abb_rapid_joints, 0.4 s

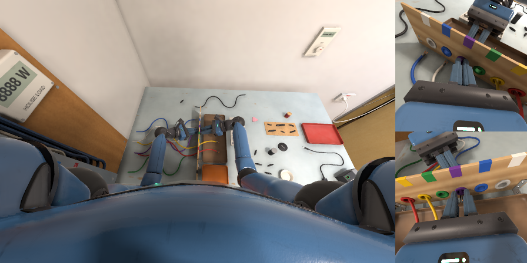R joints -1 11 77 59 -88 89, 500 -14 43, 0 86 -51, 100 0 0, 16. L joints 0 -4 94 59 -69 103, 493 40 47, 37 -80 -48, -91 -42 1, 6. Torso joints 671. Base. Camera 94 4 798, 47 2 -88, 5 -100 0
T_ROB_R: MoveAbsJ [-1.3,10.8,77.1,59.4,-87.9,88.7], vmax, fine, tool0;
T_ROB_R: g_MoveTo 16.5;
T_ROB_L: MoveAbsJ [0.4,-3.6,93.8,59.1,-68.9,102.7], vmax, fine, tool0;
T_ROB_L: g_MoveTo 6.1;
Set_torso [671.1];
Set_base [0.0,0.0,0.0];

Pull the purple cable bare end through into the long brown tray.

T_ROB_R: MoveAbsJ [-1.5,10.9,76.6,59.5,-87.5,88.5], vmax, fine, tool0;
T_ROB_R: g_MoveTo 0.5;
T_ROB_L: g_MoveTo 0.0;
Set_base [-0.1,-0.2,0.0];
